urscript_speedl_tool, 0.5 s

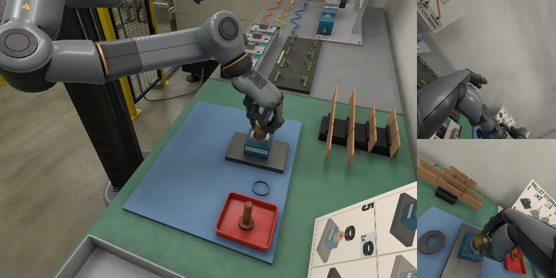R 113 400 474, 0 100 0, 82 0 -57, 22, tips 16 28 123, 25 65 125, 6 68 125, -14 43 56. L 83 225 1069, -6 -16 -98, -100 0 6, 96, tips 17 13 122, 29 -106 123, 6 -107 125, -18 -107 121. Base. Camera 1379, -2 69 72, 100 3 0

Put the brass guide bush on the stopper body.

speedl(in_tool([0.000, 0.001, 0.024, 0.00, 0.00, 0.00]), a=5) # right
rq_move(235) # right
set_thumb([0.000, 0.000, 0.000]) # right
set_index([0.000, 0.000, 0.000]) # right
set_middle([0.000, 0.000, 0.000]) # right
set_ring([0.000, 0.000, 0.000]) # right
speedl(in_tool([0.000, 0.000, 0.000, 0.00, 0.00, 0.00]), a=5) # left
rq_move(0) # left
set_thumb([0.000, 0.000, 0.000]) # left
set_index([0.000, 0.000, 0.000]) # left
set_middle([0.000, 0.000, 0.000]) # left
set_ring([0.000, 0.000, 0.000]) # left
set_base([0.000, 0.000, 0.000])
